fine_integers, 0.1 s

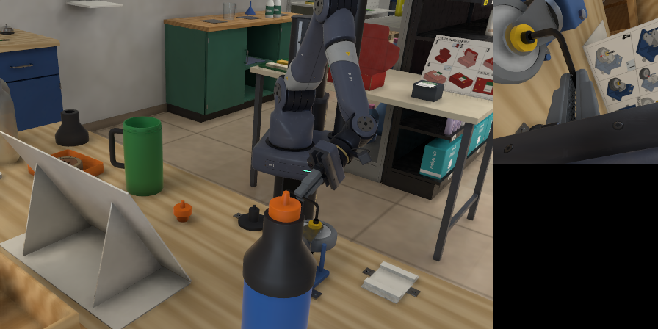R 588 130 947, 75 -44 -50, 43 -25 87, 5. Base. Camera 1564 264 1438, -88 -24 -40, -28 96 5
58796,12967,94708,18724,10643,6164,509,0,0,0

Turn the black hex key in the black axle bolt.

58693,12916,94537,18727,10638,6166,19,-6,-19,0
